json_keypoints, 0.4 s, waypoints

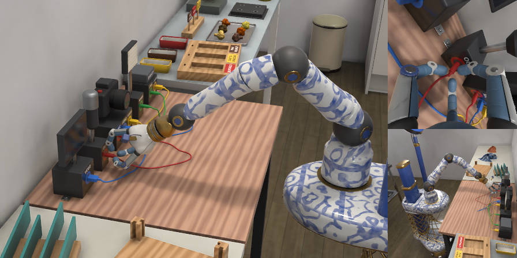R 713 185 45, 79 0 -61, 31 -87 39, 23, tips 0 -19 132, 17 10 133, -17 10 132. Base. Camera 134 1695 989, 20 -86 -47, -97 -24 3
{"arm": {"points": [618.5, 184.8, 118.5, 706.6, 203.3, 36.4, 719.7, 166.4, 53.1], "thumb": [0.0, -19.1, 132.3], "index": [16.8, 9.7, 132.9], "middle": [-16.8, 9.6, 132.4]}, "base": [0.0, 0.0, 0.000]}

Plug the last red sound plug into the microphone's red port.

{"arm": {"points": [568.0, 184.1, 199.2, 633.3, 203.1, 98.0, 650.3, 166.3, 111.1], "thumb": [0.0, -19.8, 132.8], "index": [16.6, 9.5, 133.0], "middle": [-17.4, 10.0, 133.0]}, "base": [-0.2, 0.0, 0.000]}
